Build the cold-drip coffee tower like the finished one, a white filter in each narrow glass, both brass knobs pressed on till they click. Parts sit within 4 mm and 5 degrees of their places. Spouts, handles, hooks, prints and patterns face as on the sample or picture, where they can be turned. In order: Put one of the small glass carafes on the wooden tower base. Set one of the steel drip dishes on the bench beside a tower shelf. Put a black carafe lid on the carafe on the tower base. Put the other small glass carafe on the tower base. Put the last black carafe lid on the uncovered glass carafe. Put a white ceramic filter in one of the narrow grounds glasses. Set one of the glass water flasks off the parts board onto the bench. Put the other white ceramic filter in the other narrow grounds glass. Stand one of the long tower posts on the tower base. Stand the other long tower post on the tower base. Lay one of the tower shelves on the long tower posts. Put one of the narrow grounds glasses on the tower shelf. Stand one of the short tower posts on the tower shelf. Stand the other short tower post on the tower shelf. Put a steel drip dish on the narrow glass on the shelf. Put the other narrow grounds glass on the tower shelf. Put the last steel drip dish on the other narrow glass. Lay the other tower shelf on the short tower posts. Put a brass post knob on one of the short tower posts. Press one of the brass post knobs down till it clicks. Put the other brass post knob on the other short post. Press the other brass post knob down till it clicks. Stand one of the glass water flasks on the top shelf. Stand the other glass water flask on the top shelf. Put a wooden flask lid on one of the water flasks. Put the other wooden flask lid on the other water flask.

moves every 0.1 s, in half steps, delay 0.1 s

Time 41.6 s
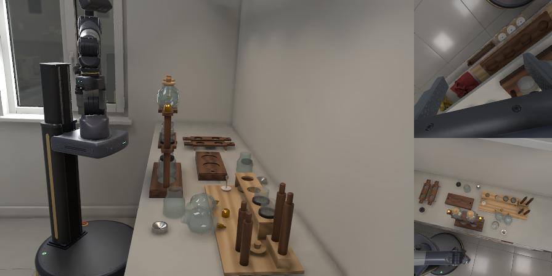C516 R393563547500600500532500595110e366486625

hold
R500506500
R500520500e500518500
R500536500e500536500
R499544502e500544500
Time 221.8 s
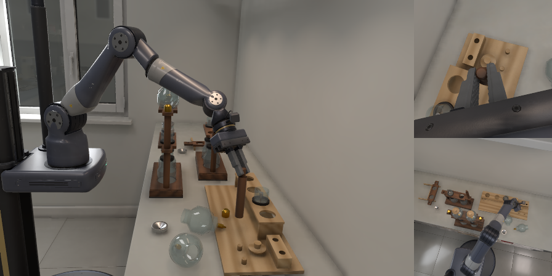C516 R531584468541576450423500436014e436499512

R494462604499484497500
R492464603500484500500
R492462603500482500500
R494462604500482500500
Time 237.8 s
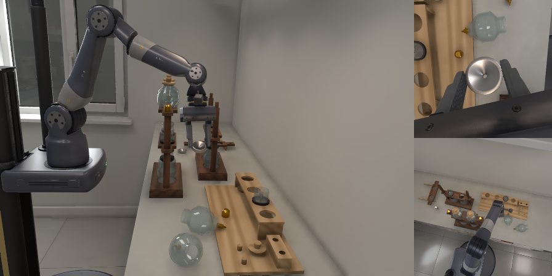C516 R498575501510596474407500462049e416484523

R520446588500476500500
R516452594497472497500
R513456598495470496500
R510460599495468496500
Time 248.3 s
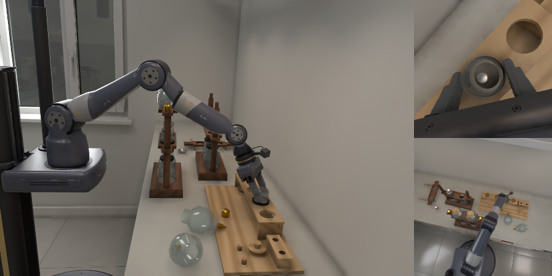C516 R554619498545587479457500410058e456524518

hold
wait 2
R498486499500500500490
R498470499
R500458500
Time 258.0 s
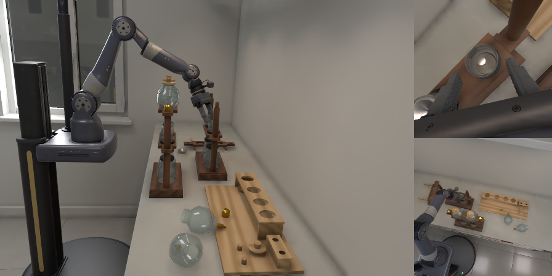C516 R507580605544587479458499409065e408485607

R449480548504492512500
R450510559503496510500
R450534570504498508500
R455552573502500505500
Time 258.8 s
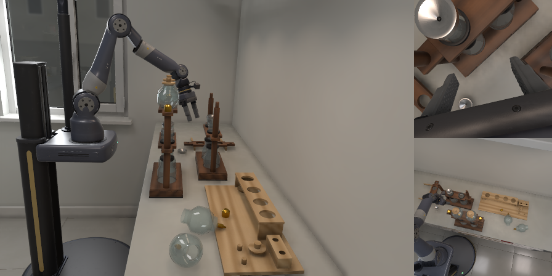C516 R486587633535593485462500407076e402483615

R468572569501502503500
R466570567502502501500
R466570569502502501500
R466570567503502503500
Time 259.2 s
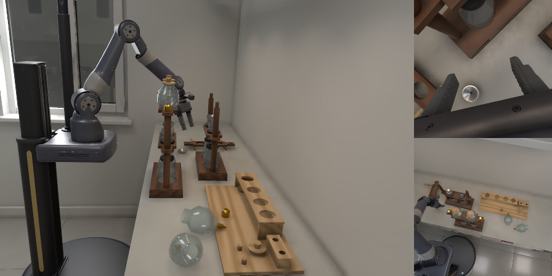C516 R479603648534593485460499408076e408488626

R468570567503504503500
R469568565
R471562560502502501500
R475550547
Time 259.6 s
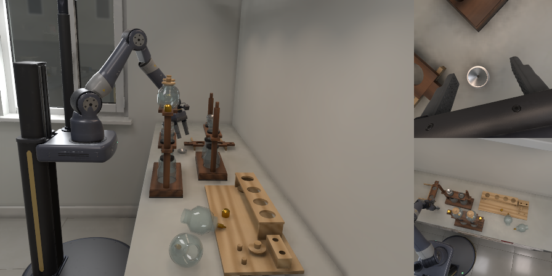C516 R472618663532594485458500409076e413497639

R483532530
R490518518
hold
hold
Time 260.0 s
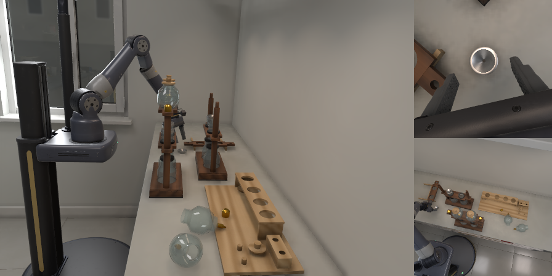C516 R468626671531594485458500409076e415502646

hold
hold
R503512497
R506530494499500502500
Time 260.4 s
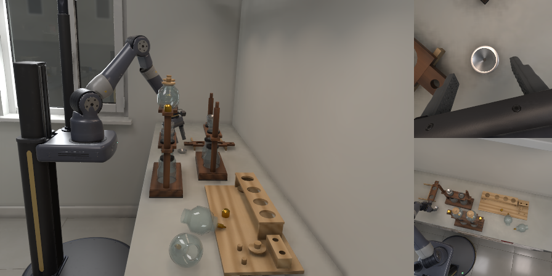C516 R468627671531594486458500409076e415502646

R510546491
R512550489
R511542491
R507528492502502501469
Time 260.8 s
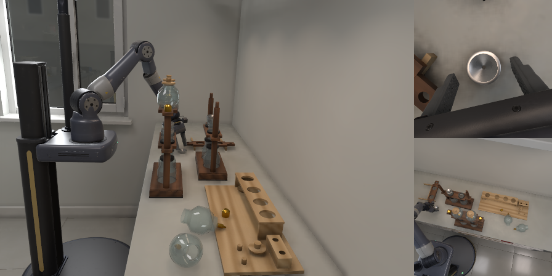C516 R471635670530594485458499409076e420509648

R502514494
hold
hold
hold
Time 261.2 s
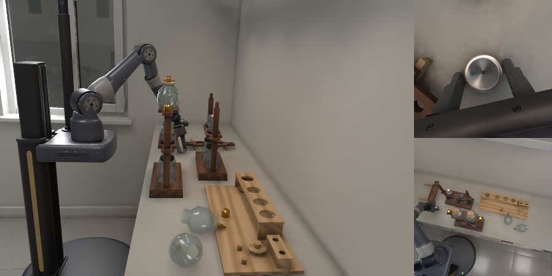C516 R472639669530594485457500410052e422512649

hold
hold
R501498498500500500492
hold
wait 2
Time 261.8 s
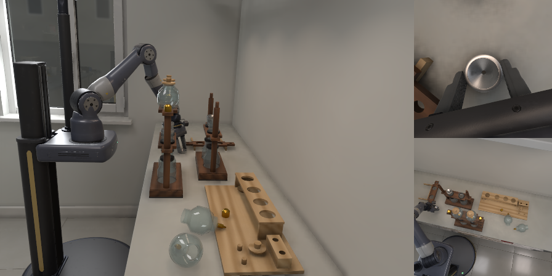C516 R472639669530594485457500410051e422512649

R499486497
R499468496
R501444490
R505426480
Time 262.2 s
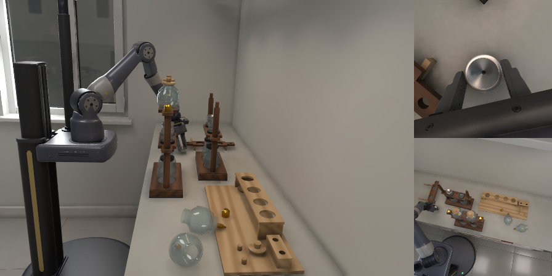C516 R472635669530594485457500410051e421509648

R511418463
R513416450501502503500
R516416442501504503500
R517416438501504503500
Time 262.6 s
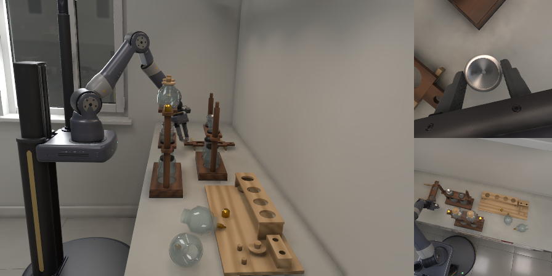C516 R475617660529595486456500410051e416498638

R518418436
R519420439501502503500
R519418439
R522420438499502502500
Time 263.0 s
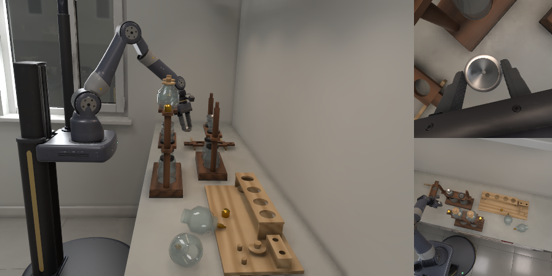C516 R479600647527595487455500411051e409489625

R525426435499502502500
R531428428500502500500
R538438426
R544444422499500497500
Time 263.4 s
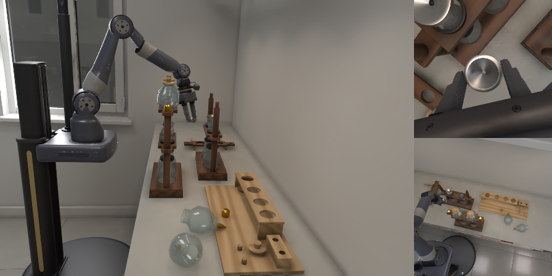C516 R484586635526596486454500411051e403484616

R548456422499498497500
R553464421498496495500
R553474425498496495500
R551482433498496495500
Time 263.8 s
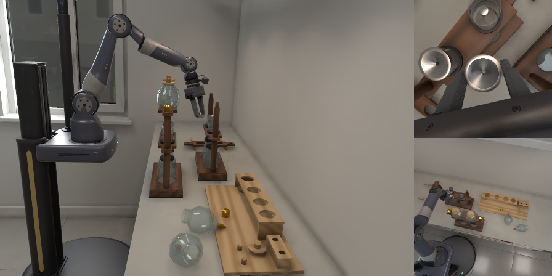C516 R496575616528595486455500410051e404483609

R538492452497496497500
R523496470
R509498486499500497500
hold
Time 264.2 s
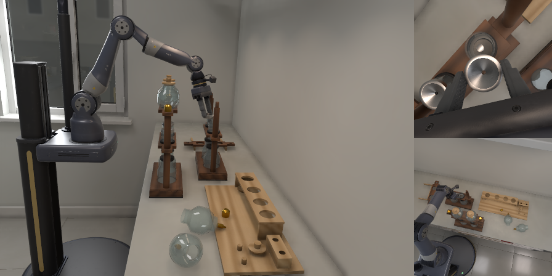C516 R503574607530594485457500410051e409485606

hold
hold
R511500493
R524502485
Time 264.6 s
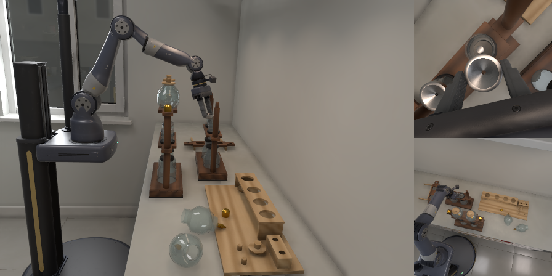C516 R503573607531594485457500410051e409485606

R532506481
R531510483500498500500
R521514488
R508516494
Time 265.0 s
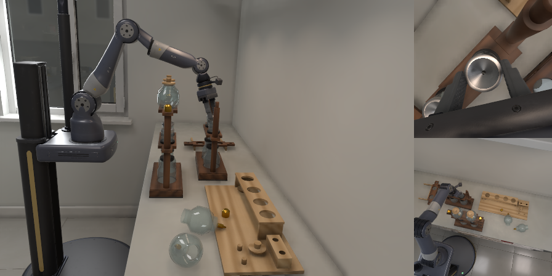C516 R510576604531594486458500409051e414488605

R501516498
R498514499
R498512499
R498510499
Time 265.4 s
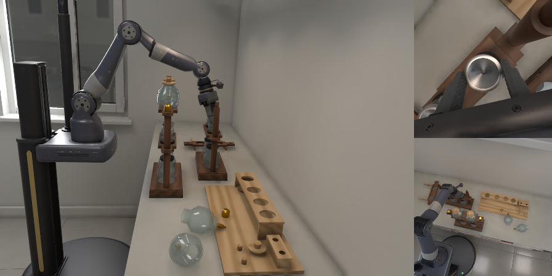C516 R511579603531594485458500409051e416489605

hold
hold
R496500499500500500516
hold
